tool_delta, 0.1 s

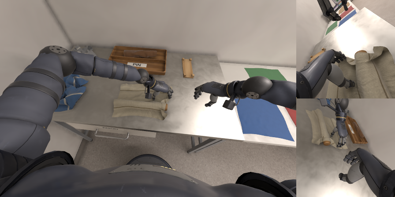R 266 483 298, 0 100 0, -63 0 78, 44, tips 15 17 124, 21 76 126, 4 76 125, -12 77 121, -27 79 109. L 84 590 385, 6 100 1, -99 6 -14, 82, tips 14 2 124, 21 -95 126, 4 -95 125, -12 -94 122, -28 -95 107. Base. Head 6 57. Camera 1466, 0 84 54, 100 0 0

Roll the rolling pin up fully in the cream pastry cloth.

R500500500500500500501t500500500i500500500m500500500r500500500l500500500 L503500502502501509504t501502500i500499500m500498500r500497500l500497499 B500500500 E500500
